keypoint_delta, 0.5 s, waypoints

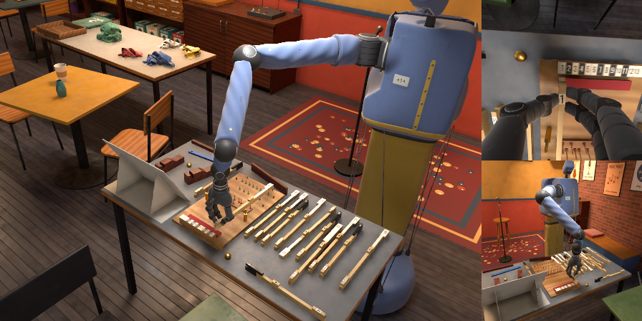R -60 1194 1361, 0 100 5, -77 -3 64, 6, tips 0 -15 175, 15 14 177, -15 14 178. Base. Camera 1293, 1 55 84, 100 -2 0

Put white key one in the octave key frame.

R500524500495499504504499496t500521489i500482492m500481491
